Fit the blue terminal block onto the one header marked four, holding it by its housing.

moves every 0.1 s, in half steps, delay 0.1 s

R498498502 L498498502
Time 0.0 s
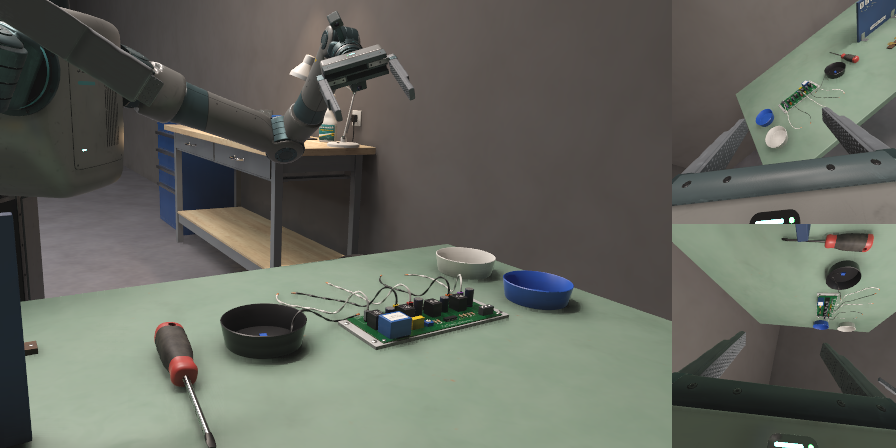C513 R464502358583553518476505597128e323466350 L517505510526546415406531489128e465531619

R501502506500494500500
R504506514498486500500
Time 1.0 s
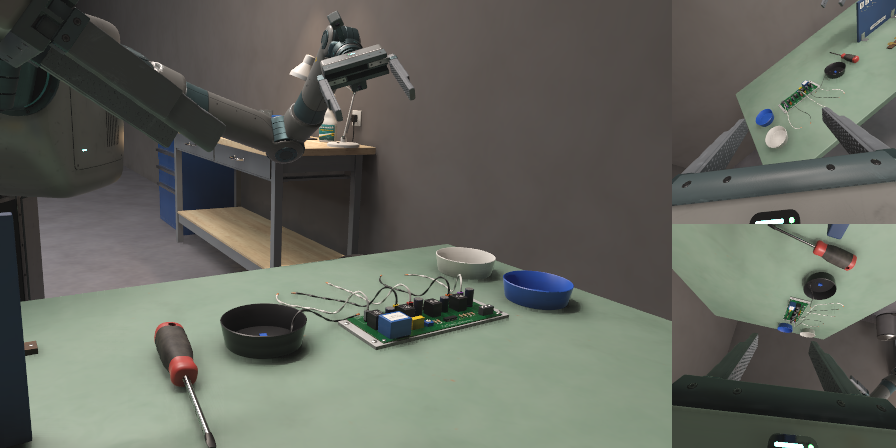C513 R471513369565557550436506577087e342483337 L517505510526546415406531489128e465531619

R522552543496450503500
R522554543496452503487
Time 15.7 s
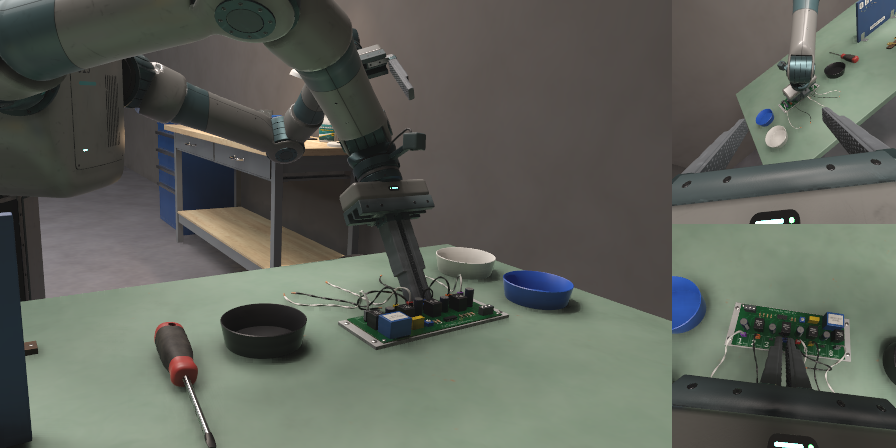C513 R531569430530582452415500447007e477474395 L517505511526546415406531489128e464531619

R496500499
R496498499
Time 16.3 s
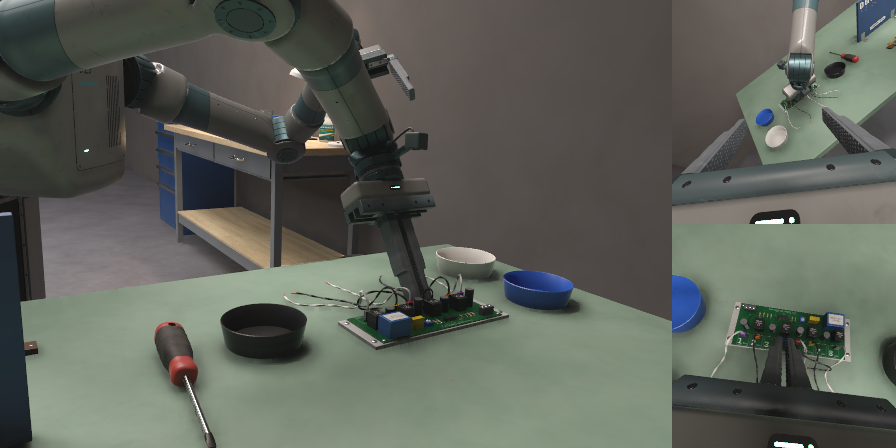C513 R531569430530583453415500447015e476473394 L517505511526546415406531489128e464530619

hold
R497498496500500500500
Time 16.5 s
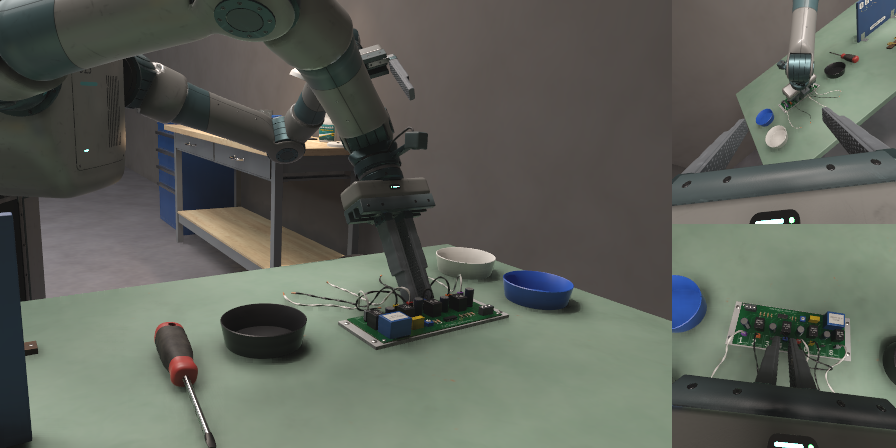C513 R531569430530583453415500447013e476473394 L517505511526546415406531489128e464530619

R498496498
R496490501
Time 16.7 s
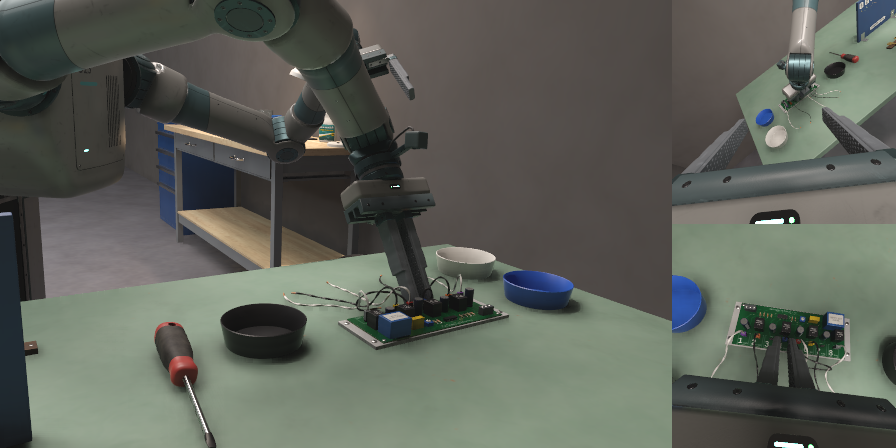C513 R531569430530583453415500447012e476473394 L517505511526546415406531489128e464530619

R493478505
R490458512
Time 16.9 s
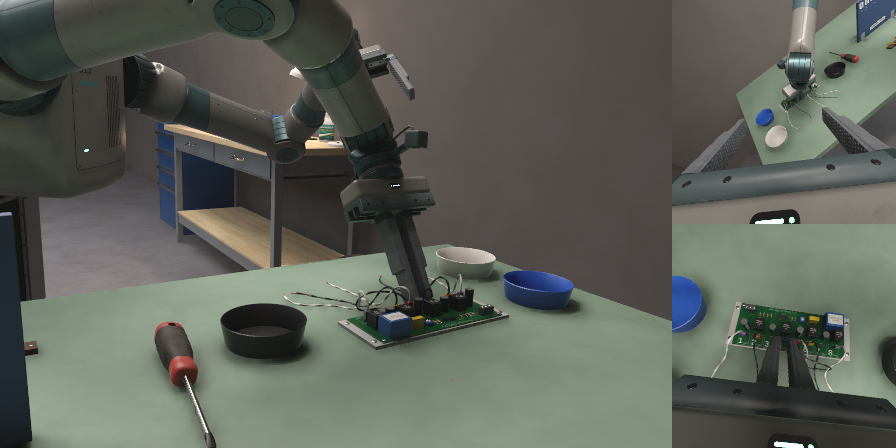C513 R530568430530583453415500447013e476472394 L517505511526546415406531489128e464530619

R485438520502500502500
R478418529507500505500
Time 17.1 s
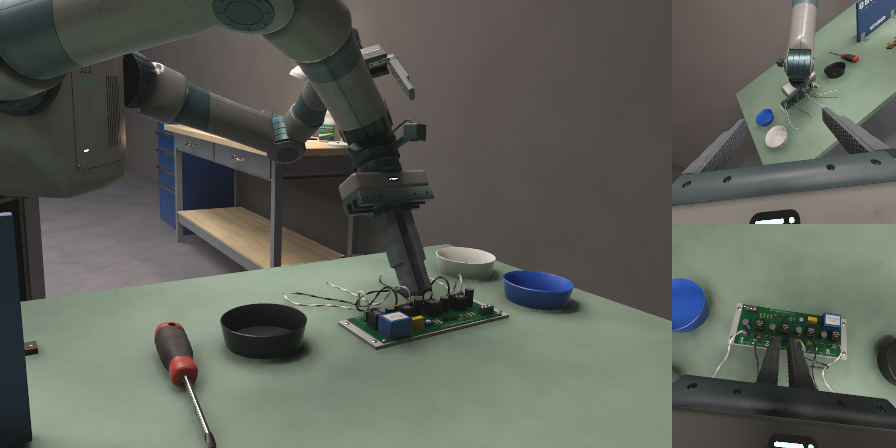C513 R530564431529584454415500447013e475470394 L517505510526546415406531489128e465530619

R473404538511500509532
R471404540514500510500
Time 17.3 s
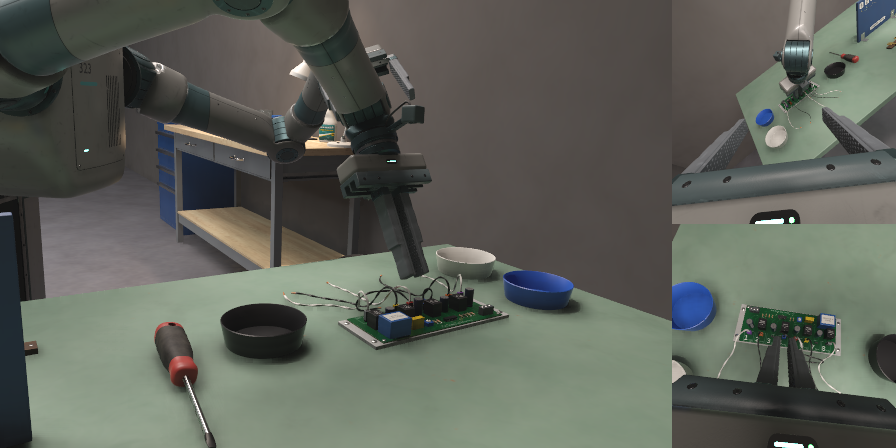C513 R528557434528585456415500447018e474466394 L517505511526546415406531489128e464530619

R473414538513500508540
R476430532511500507532
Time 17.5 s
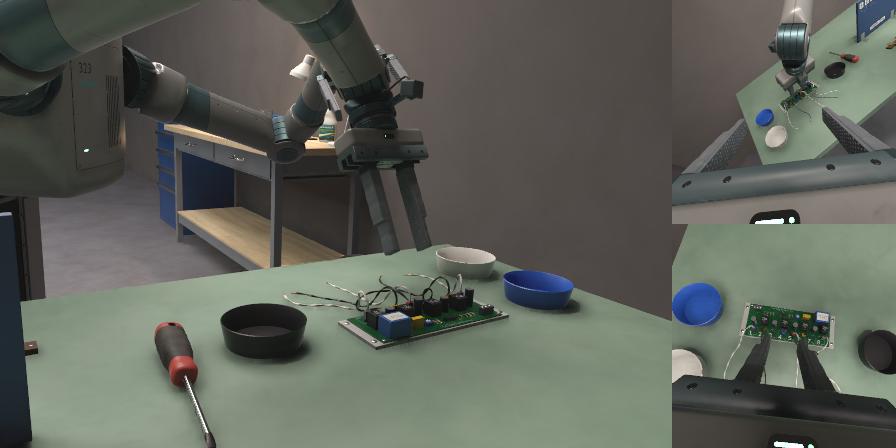C513 R526549438526588459416500446058e472462393 L517505511526546415406531489128e464530619

R481448525509502507500
R488466516e495480507
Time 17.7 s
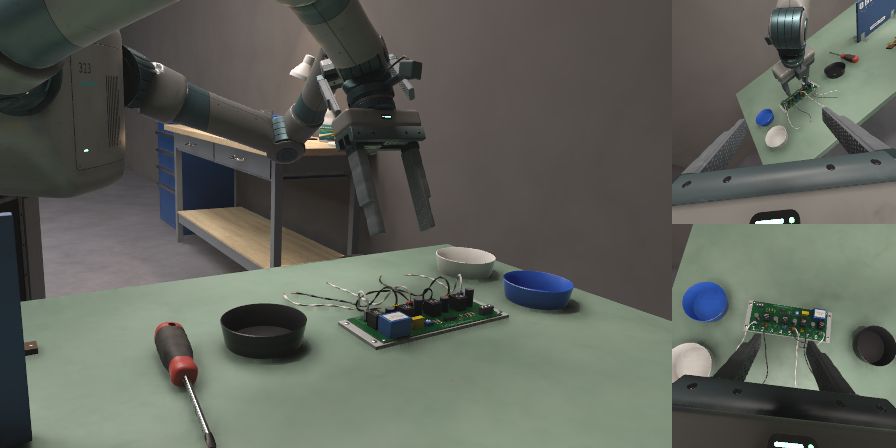C513 R524545440524589462416500446077e471459393 L517505511526546415406531489128e464530619

R493482507
hold
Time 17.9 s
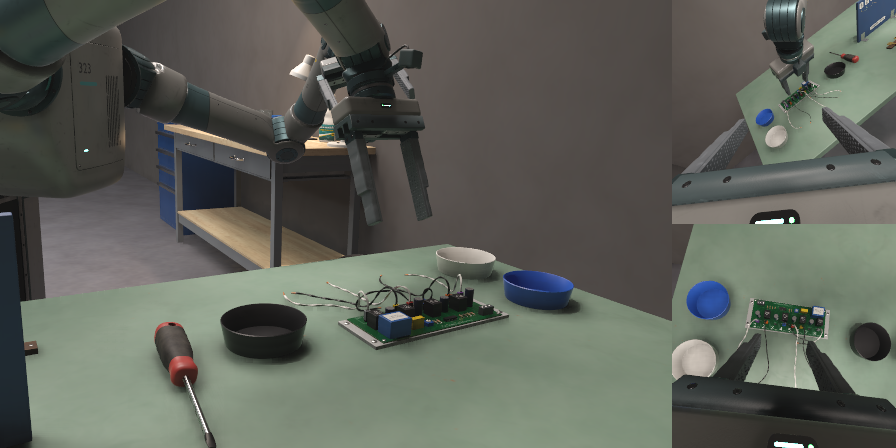C513 R524543441523590463415500447077e471458393 L517505511526546415406531489128e464530619

hold
hold
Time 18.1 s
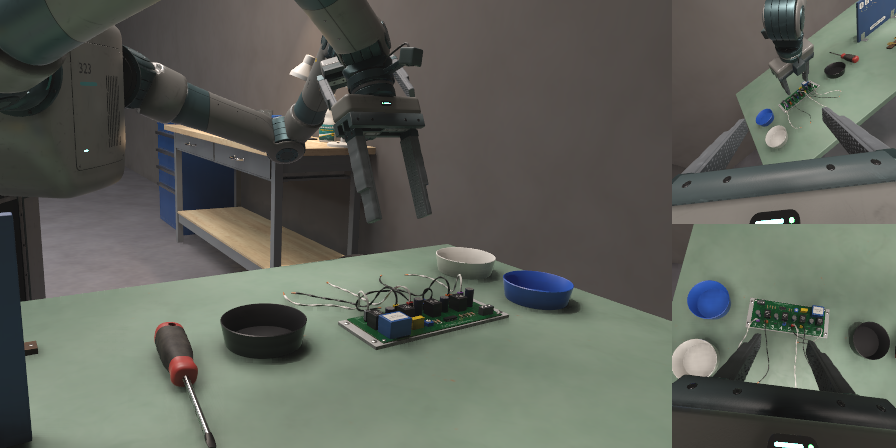C513 R524543441523590463415500447077e470457393 L517505511526546415406531489128e465530619

hold
hold
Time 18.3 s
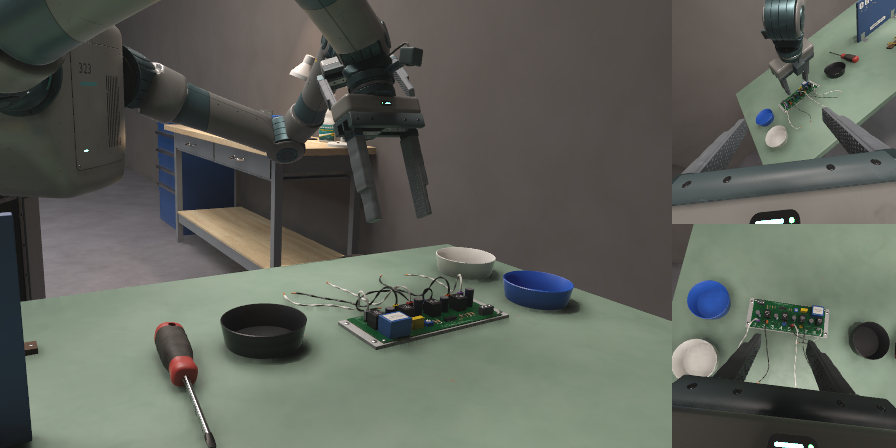C513 R524543441523590463415500447077e470457393 L517505511526546415406531489128e465530619

hold
hold
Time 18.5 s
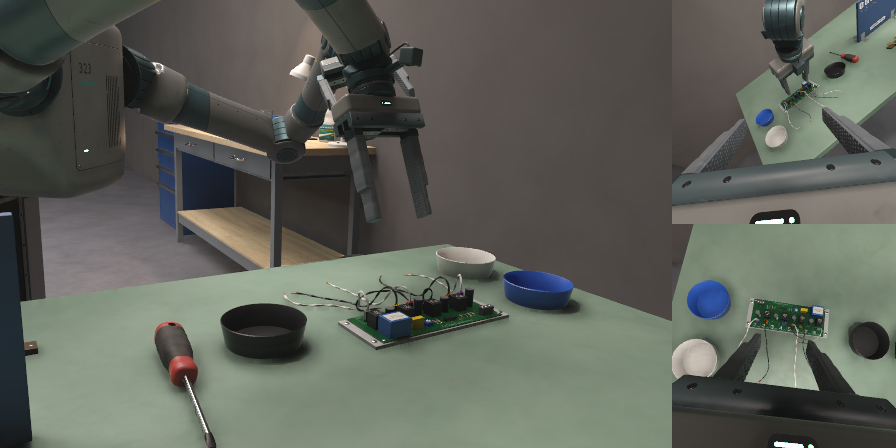C513 R524543441523590463415500447077e470457393 L517505511526546415406531489128e465530619

hold
hold
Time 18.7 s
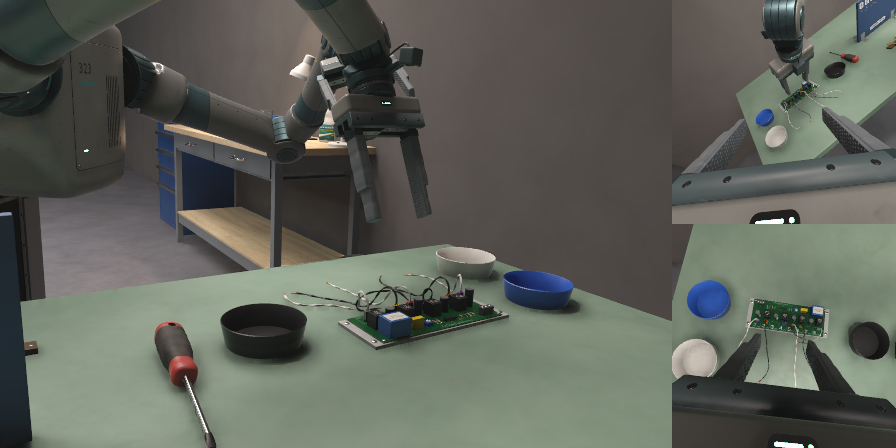C513 R524543441523590463415500447077e470457393 L517505511526546415406531489128e465530619

done
